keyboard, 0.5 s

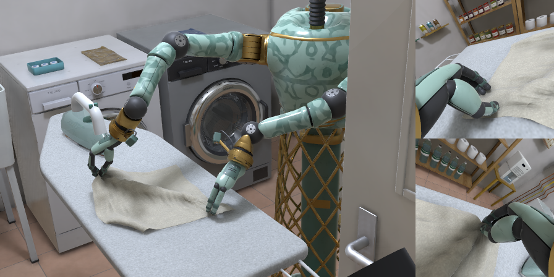R -303 707 1323, 1 100 0, -100 1 8, 0, tips 15 52 98, 17 59 105, 3 53 103. L -30 749 1215, -40 91 1, 24 10 97, 24, tips 14 -22 104, 18 -59 105, 4 -58 105. Camera 1642, -2 42 91, 100 6 0

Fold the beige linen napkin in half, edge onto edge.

R> d19 r30 w10 q20
